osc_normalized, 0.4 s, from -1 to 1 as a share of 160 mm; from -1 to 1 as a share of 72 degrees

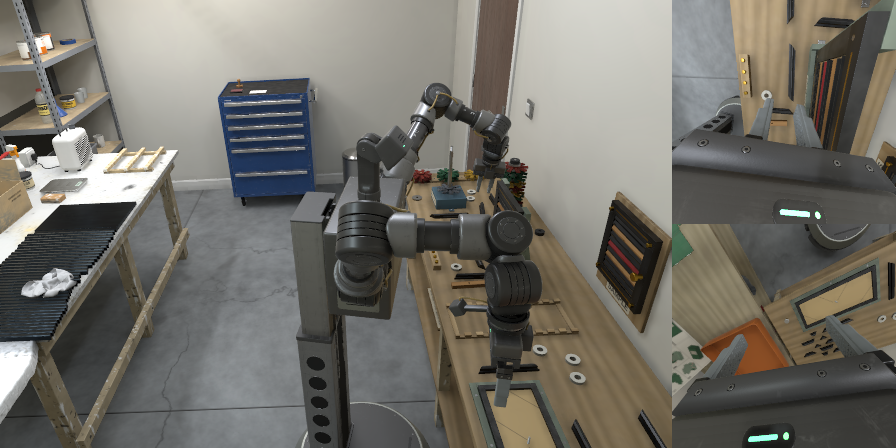R 377 -538 1279, 0 0 -100, 0 100 0, 110. L 395 597 1113, -11 17 -98, 99 3 -11, 30. Base. Camera 266 -1260 2001, -21 84 -49, 98 22 -5

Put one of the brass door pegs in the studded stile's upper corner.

[0.000, 0.000, 0.000, 0.000, 0.000, 0.000, -1.00, -0.363, -0.165, -0.460, -0.164, 0.039, -0.149, 0.46, 0.000, 0.000, 0.000]
